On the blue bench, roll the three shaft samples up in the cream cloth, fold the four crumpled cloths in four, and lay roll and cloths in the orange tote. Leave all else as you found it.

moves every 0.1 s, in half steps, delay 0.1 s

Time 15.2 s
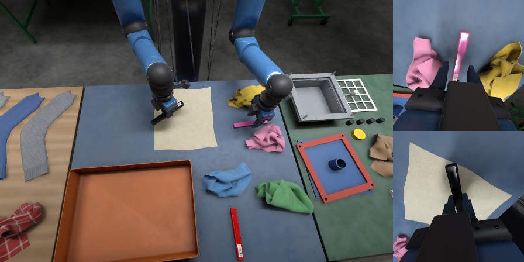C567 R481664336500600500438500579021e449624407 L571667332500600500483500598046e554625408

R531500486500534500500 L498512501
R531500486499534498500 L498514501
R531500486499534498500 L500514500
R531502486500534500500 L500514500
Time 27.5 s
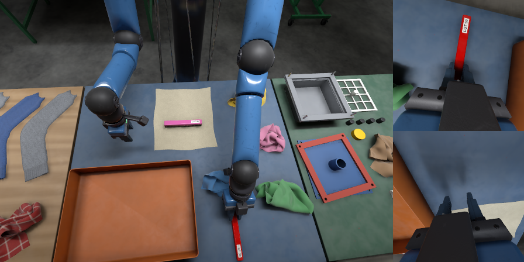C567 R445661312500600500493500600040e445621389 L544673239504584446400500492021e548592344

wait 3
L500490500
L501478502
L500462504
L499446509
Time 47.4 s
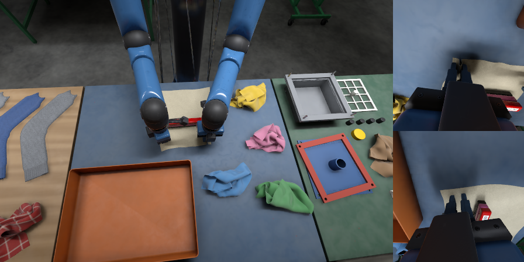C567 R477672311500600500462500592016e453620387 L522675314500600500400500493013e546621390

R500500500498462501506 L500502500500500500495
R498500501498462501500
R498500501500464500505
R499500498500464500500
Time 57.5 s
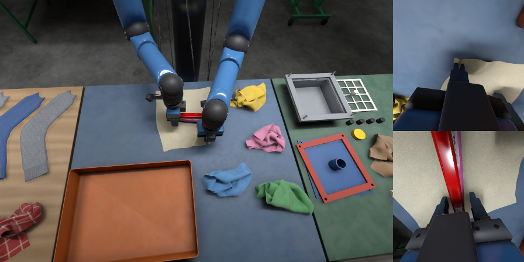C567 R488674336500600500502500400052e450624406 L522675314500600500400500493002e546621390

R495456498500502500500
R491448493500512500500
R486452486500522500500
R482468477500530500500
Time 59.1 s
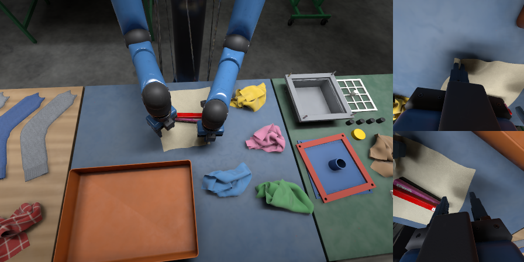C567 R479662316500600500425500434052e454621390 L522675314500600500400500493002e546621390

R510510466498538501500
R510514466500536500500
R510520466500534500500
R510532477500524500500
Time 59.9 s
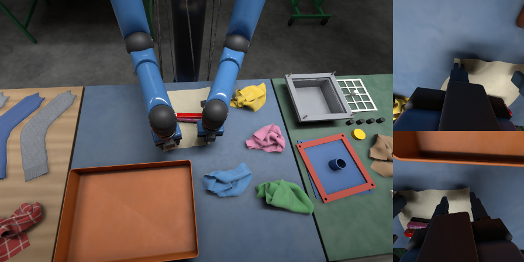C567 R483672305500600500405500469052e457618381 L522675314500600500400500493002e546621390

R500504500
hold
hold
R500492500
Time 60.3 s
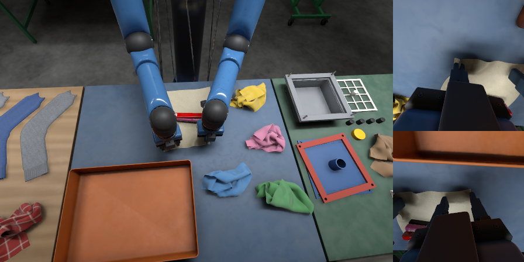C567 R483673305501600500405500468052e457618381 L522675314500600500400500493002e546621390

R498480501
R497468503500498500500
R497460508501492502500
R496464517501480502500
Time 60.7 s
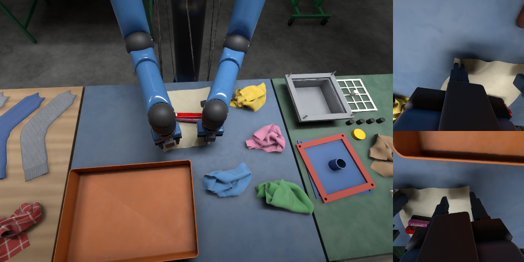C567 R483668306500600500406500467052e457618381 L522675314500600500400500493002e546621390

R496476527500468500500
R496486532500464500500
R496490532500462500500
R496494532500462500500
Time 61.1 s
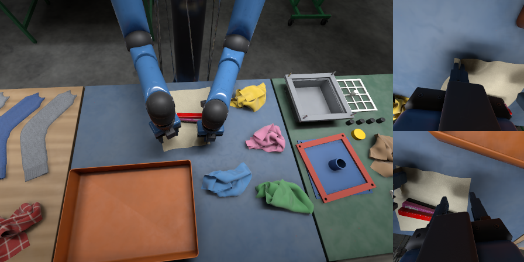C567 R482663312500600500416500446052e456619385 L522675314500600500400500493002e546621390

R497494531500462500500
R497494531500464500500
R496494532501464502500
R497494531503462501500
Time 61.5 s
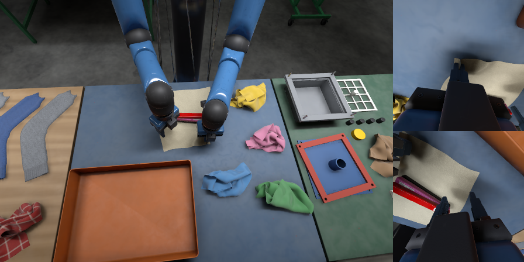C567 R481662319500600499435500424052e454621391 L522675314500600500400500493002e546621390

R499494530502462499500
R502494532500464500500
R506496532500464500500
R512498530500462500500
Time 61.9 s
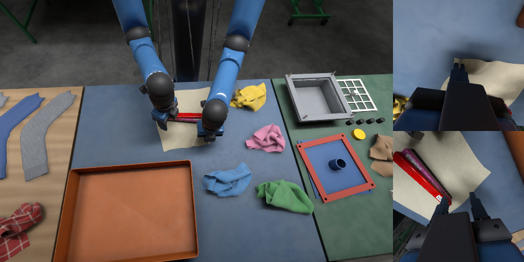C567 R481660326500600500459500409052e452623397 L522675314500600500400500493002e546621390

R520500529500462500500
R527502530500464500500
R531506529500464500500
R527526524500468500500
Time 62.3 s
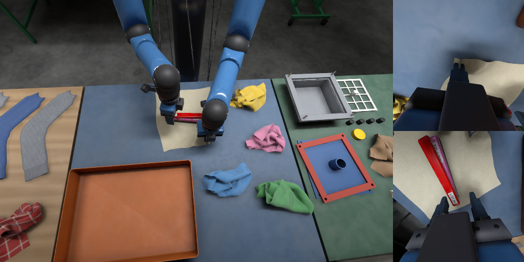C567 R487661333500600499490499401052e452624402 L522675314500600500400500493002e546621390

R522546517500476500500
R513552510502486499500
R504548505
R500536500
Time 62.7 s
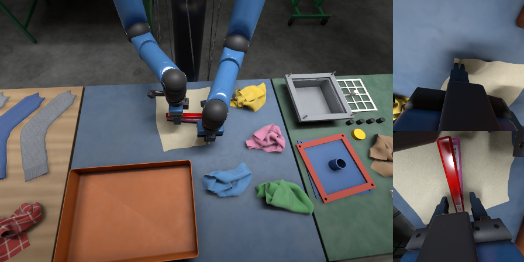C567 R490670336500600500502500400052e451624404 L522675314500600500400500493002e546621390

R500524500
R500510500
hold
hold
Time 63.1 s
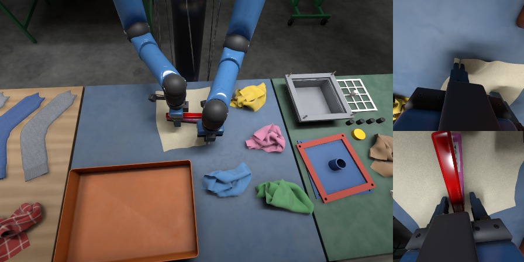C567 R490674336500600500502500400052e451624405 L522675314500600500400500493002e546621390

hold
R500500500500500500488
hold
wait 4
R500500500500500500490
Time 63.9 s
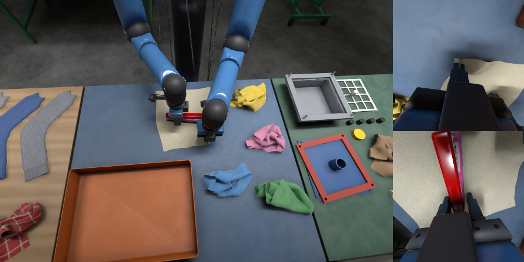C567 R490674336500600500502500400040e451624405 L522675314500600500400500493002e546621390

hold
R500500500500500500470
hold
hold
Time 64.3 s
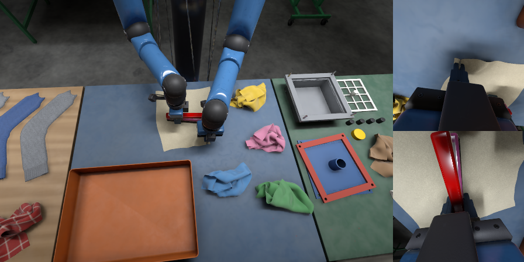C567 R490674336500600500502500400026e451624405 L522675314500600500400500493002e546621390

hold
hold
hold
hold
R500498500
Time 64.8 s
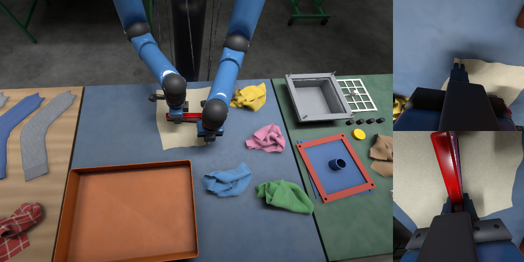C567 R490674336500600500502500400025e451624405 L522675314500600500400500493002e546621390

R500494500
hold
R500498500500498500500
R500500500500494500500
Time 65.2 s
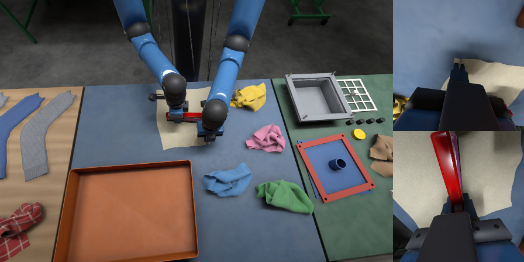C567 R490674336500600500502500400025e451624405 L522675314500600500400500493002e546621390

R501500502500490500500
R501500502500488500500
R500500504500488500500
R500500504500486500500
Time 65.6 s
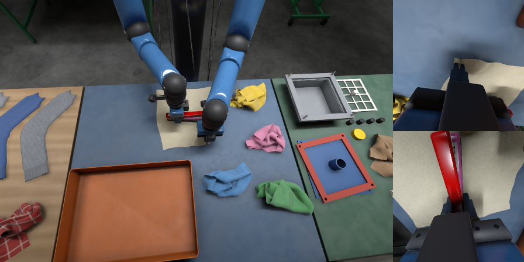C567 R490674336500600500509500400025e451624405 L522675314500600500400500493002e546621390

R500498504500486500500
R501498502500488500500
R501500502500490500500
R501500502500492500500
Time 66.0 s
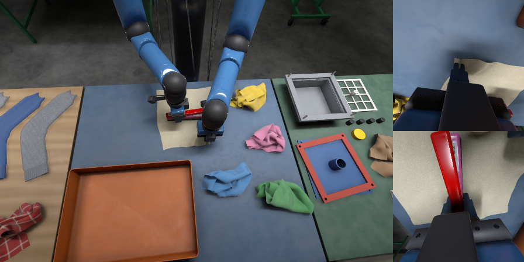C567 R490674337500600500519500402025e450624405 L522675314500600500400500493002e546621390

hold
R500500500500500500500
R500500500500504500500
R500500500500510500500
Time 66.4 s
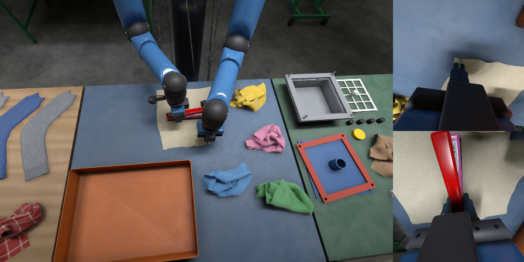C567 R490674337500600500521500402025e450624406 L522675314500600500400500493002e546621390

R500500500500514500500
R500500500500512500500
R500500500500508500500
hold
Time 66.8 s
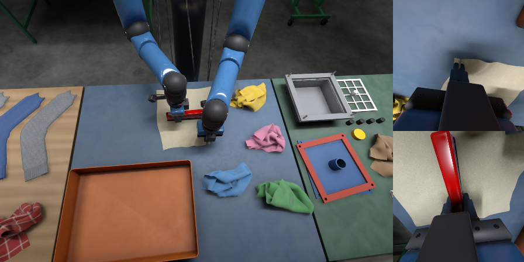C567 R490674337500600500512500401025e450624406 L522675314500600500400500493002e546621390

hold
R500500500
R500502500
hold
hold
